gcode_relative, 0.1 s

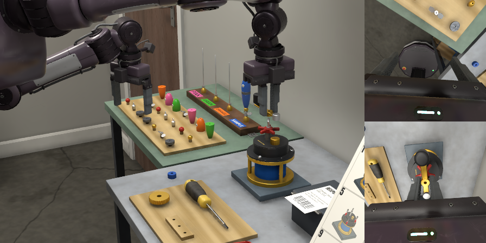R 503 -447 190, 0 0 -100, 90 -44 0, 17. L 443 -39 132, 0 0 -100, 0 -100 0, 110. Base. Camera -629 -1207 693, 69 63 -36, 67 -75 -4

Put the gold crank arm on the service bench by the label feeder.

T1 G91 G1 X-3.6 Y-3.4 Z7.5 A-0.1 B0.0 C-2.5 S0.0
